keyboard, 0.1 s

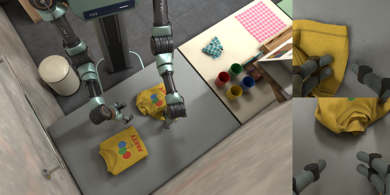R -100 1130 311, 41 87 29, 59 0 -81, 49, tips 0 -34 146, 12 33 147, -12 33 147. L 119 1179 287, -10 99 7, -6 6 -100, 29, tips 0 24 145, 12 -23 146, -12 -23 146. Base. Camera 1197, 1 94 33, 100 -1 0

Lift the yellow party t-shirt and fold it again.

L> w2 i1 x19 thumb 0 -5 -1 index 0 4 -1 middle 0 4 -1
